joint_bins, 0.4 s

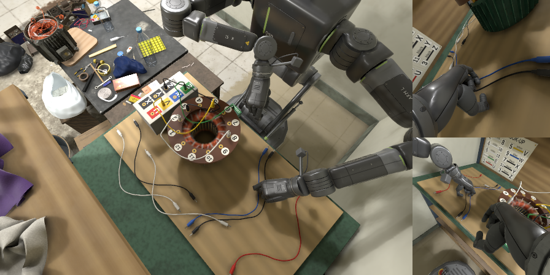R joints 99 6 -91 124 53 -77 111, 302 154 154, -12 32 -94, 94 35 0, 14, tips 17 27 106, 17 68 108, 7 43 74, -10 40 66, -22 39 59. L joints 92 77 -108 103 97 -35 -19, 457 354 11, 0 0 -100, -79 61 0, 14, tips 17 -27 107, 17 -68 107, 6 -43 74, -10 -40 66, -21 -39 59. Torso joints 262. Base. Camera 687 294 832, -23 -29 -93, -74 67 -2

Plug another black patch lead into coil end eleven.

128 128 128 128 128 128 128 37 128 128 128 128 128 128 128 128 128 128 128 128 128 128 128 128 124 129 126 127 128 131 57 127 132 129 127 123 128 128 128 128 128 128 128 128 128 128 128 128 128 128
